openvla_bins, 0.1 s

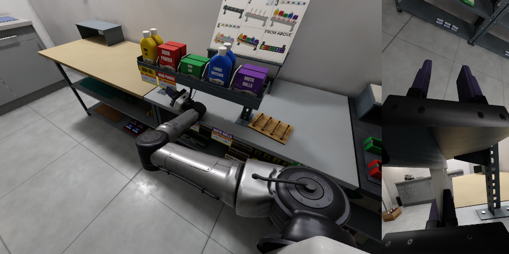R -107 -179 754, -78 -62 8, 53 -59 61, 0. L -245 954 -163, -37 90 -23, -93 -34 15, 44. Base. Head -69 46. Camera 1350, 0 -70 -72

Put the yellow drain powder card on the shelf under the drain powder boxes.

128 128 128 128 128 128 76 128 128 128 128 128 128 120 128 128 128 128 128
